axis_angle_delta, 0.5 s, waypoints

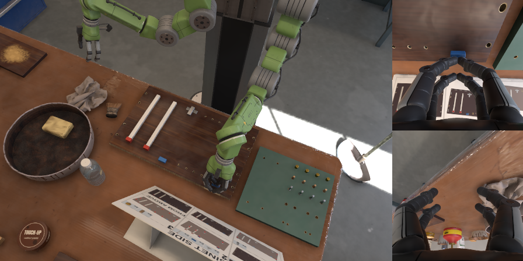R 216 -595 95, 24 -24 -94, 68 73 -1, 72, tips 18 -44 146, 18 44 146, -18 44 146, -18 -44 146. L 621 99 53, 29 -4 -96, 14 99 0, 0, tips 18 6 146, 18 -6 147, -18 -7 146, -18 5 147. Base. Camera 983 112 1064, -48 -12 -87, -30 95 3

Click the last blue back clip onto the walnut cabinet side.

right position: 0.0 0.0 0.0; gripper: 7.3; thumb: 0.0 0.0 0.0; index: 0.0 0.0 0.0; middle: 0.0 0.0 0.0; ring: 0.0 0.0 0.0
left position: -0.4 0.1 -1.7; rotation: 0.39 0.92 -0.04 0.1; thumb: 0.0 -1.3 -0.6; index: 0.0 1.7 -0.9; middle: 0.0 1.7 -0.8; ring: 0.0 -1.8 -0.9
base: 0.0 0.0 0.0
